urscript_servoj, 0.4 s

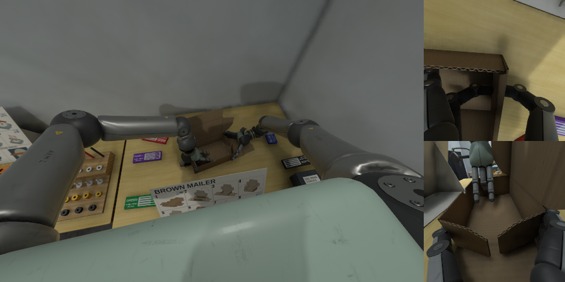R joints 53 29 -104 32 -39 84 97, 506 -179 819, -16 96 -23, 99 16 -1, 126, tips 0 -85 139, 23 81 142, 0 81 142, -23 81 143. L joints 76 12 -112 90 -64 -14 87, 442 22 809, -1 -1 -100, -17 99 -1, 9, tips 0 18 126, 23 -97 134, 0 -8 124, -23 -97 134. Torso joints 824. Base. Head -12 58. Camera 123 -16 1536, 52 -11 -85, -21 -98 0
servoj([0.9317, 0.5001, -1.8134, 0.5566, -0.6737, 1.4587, 1.6994]) # right
rq_move(0) # right
set_thumb([0.000, -0.085, 0.139]) # right
set_index([0.023, 0.081, 0.142]) # right
set_middle([0.000, 0.081, 0.142]) # right
set_ring([-0.023, 0.081, 0.143]) # right
servoj([1.3213, 0.2058, -1.9545, 1.5681, -1.1235, -0.2365, 1.5263]) # left
rq_move(238) # left
set_thumb([0.000, 0.018, 0.126]) # left
set_index([0.023, -0.097, 0.134]) # left
set_middle([0.000, -0.008, 0.124]) # left
set_ring([-0.023, -0.097, 0.134]) # left
set_torso([0.824])
set_base([0.000, 0.000, 0.0000])
set_head([-0.2072, 1.0111])

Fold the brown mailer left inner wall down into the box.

servoj([0.9288, 0.4972, -1.8118, 0.5497, -0.6694, 1.4611, 1.7018]) # right
set_thumb([0.000, -0.057, 0.150]) # right
set_index([0.023, 0.067, 0.148]) # right
set_middle([0.000, 0.067, 0.148]) # right
set_ring([-0.023, 0.067, 0.148]) # right
servoj([1.3211, 0.1627, -1.9646, 1.5234, -1.1688, -0.2219, 1.5421]) # left
rq_move(255) # left
set_thumb([0.000, 0.003, 0.119]) # left
set_index([0.023, -0.086, 0.142]) # left
set_middle([0.000, 0.005, 0.122]) # left
set_ring([-0.023, -0.086, 0.142]) # left
set_base([0.000, 0.000, -0.0005])
